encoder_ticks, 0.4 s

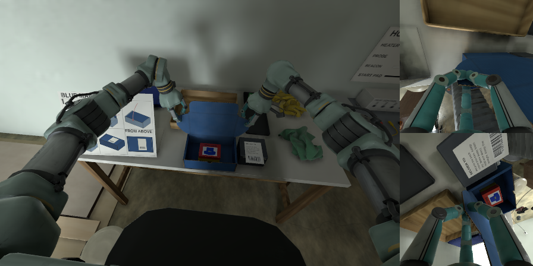R joints 75 19 -69 53 114 -104 -57, 647 -136 176, 0 26 -97, -49 84 22, 0, tips 0 -6 145, 9 5 146, -5 3 146. L joints 73 23 -67 58 -133 105 -58, 642 157 177, 2 -26 -97, 56 -80 22, 0, tips 0 6 145, 5 -3 146, -9 -5 146. Torso joints 437. Base. Head 6 48. Camera 107 9 690, 66 7 -75, 11 -99 0
2902,2269,1264,2649,3347,868,1403,0,0,-6,145,9,5,146,-5,3,146,2884,2309,1291,2703,536,3238,1387,0,0,6,145,5,-3,146,-9,-5,146,437,0,0,2048,2119,2594

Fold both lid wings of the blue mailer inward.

2892,2327,1233,2797,3302,929,1660,31,0,17,129,-22,-13,120,24,-14,118,2838,2349,1337,2837,470,3234,1649,30,0,-18,128,-23,13,119,22,13,119,437,0,0,2048,2117,2595
